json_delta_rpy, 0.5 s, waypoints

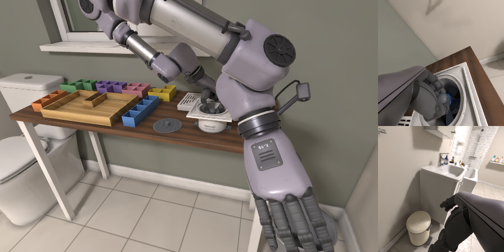R 606 -68 133, 41 15 -90, 35 -94 0, 96, tips 15 -12 123, 26 105 124, 5 106 125, -16 106 122, -40 102 103. L 304 328 67, -1 0 -100, -83 -56 1, 18, tips 15 -29 124, 22 -63 125, 5 -61 125, -12 -42 56, -28 -39 52. Base. Camera 553 -344 427, -40 76 -51, 90 44 -3

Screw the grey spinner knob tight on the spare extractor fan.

{"right": {"position": {"x": 0.1, "y": -0.4, "z": 0.2}, "thumb": {"thumb_x": 0.0, "thumb_y": 0.1, "thumb_z": 0.0}}, "left": {"position": {"x": -1.2, "y": -0.4, "z": -1.0}, "rotation": {"roll": -0.4, "pitch": -0.4, "yaw": -41.0}, "grip": 0.04, "thumb": {"thumb_x": 1.3, "thumb_y": -18.4, "thumb_z": -5.9}, "index": {"index_x": -0.9, "index_y": 9.8, "index_z": -3.0}, "middle": {"middle_x": 0.0, "middle_y": 10.3, "middle_z": -4.2}, "ring": {"ring_x": 0.0, "ring_y": -1.0, "ring_z": 0.0}, "little": {"little_x": 0.1, "little_y": -0.6, "little_z": -0.6}}, "base": {"forward": -0.2, "left": 0.1, "turn_left": 0.0}}
